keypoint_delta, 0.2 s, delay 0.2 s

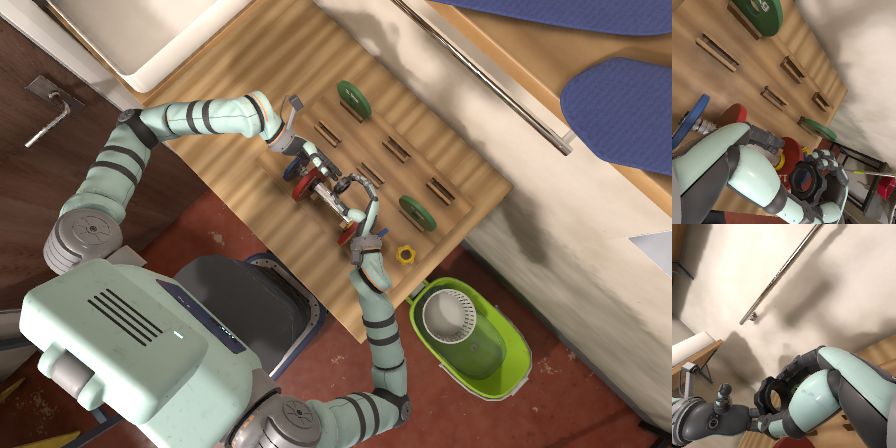R 8 848 202, -70 0 72, 72 3 70, 41, tips 13 11 105, 18 64 105, 3 65 105. L -20 849 232, 70 0 -71, -22 -95 -22, 81, tips 13 9 104, 17 -88 105, 3 -88 105. Base. Camera 1067, -1 99 14, 100 1 0

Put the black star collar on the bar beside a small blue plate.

R500500500511500510489499489t502520497i499488498m500493498 L503501497500505501498495498t500491501i500505501m500506500 B500500500
